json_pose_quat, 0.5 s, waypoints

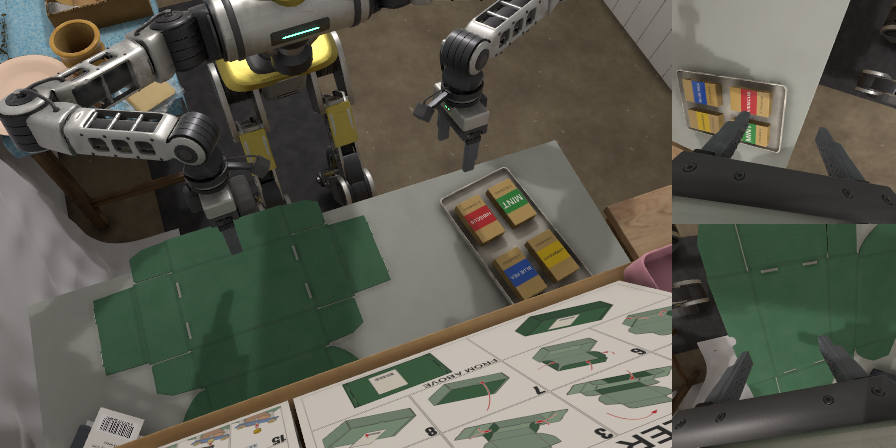R 411 -250 937, 25 0 -97, 97 0 25, 84. L 413 194 939, 26 0 -97, -97 0 -26, 84. Base. Camera 859 -235 1821, -39 17 -90, 37 93 1
{"right": {"position": [0.411, -0.250, 0.937], "rotation": [0.090, 0.701, 0.702, 0.091], "gripper": 0.084}, "left": {"position": [0.413, 0.194, 0.939], "rotation": [0.094, -0.700, 0.701, -0.093], "gripper": 0.084}, "base": [0.000, 0.000, 0.000]}

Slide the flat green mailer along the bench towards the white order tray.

{"right": {"position": [0.456, -0.355, 0.898], "rotation": [0.092, 0.707, 0.695, 0.090], "gripper": 0.047}, "left": {"position": [0.465, 0.100, 0.899], "rotation": [0.093, -0.695, 0.707, -0.093], "gripper": 0.047}}
